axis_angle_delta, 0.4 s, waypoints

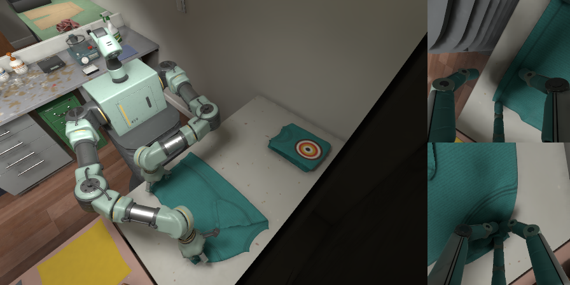R 699 -188 13, 27 0 -96, 48 -87 14, 2, tips 0 -9 142, 8 4 142, -8 5 142. L 324 -127 25, -24 0 -97, 48 87 -12, 80, tips 0 48 146, 41 -24 147, -41 -24 147. Base. Camera 896 -237 901, -48 39 -78, 69 72 -6

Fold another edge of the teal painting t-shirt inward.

right position: 0.0 -0.1 -0.1; rotation: -0.94 0.19 -0.28 0.2; gripper: 1.9; thumb: 0.0 2.0 -1.3; index: -2.6 -1.4 -2.2; middle: 2.6 -1.5 -2.3
left position: 0.2 0.2 -0.5; rotation: -0.46 -0.83 0.30 0.1; gripper: 6.3; thumb: 0.0 -1.0 -0.2; index: -1.2 0.6 -0.2; middle: 1.2 0.7 -0.2
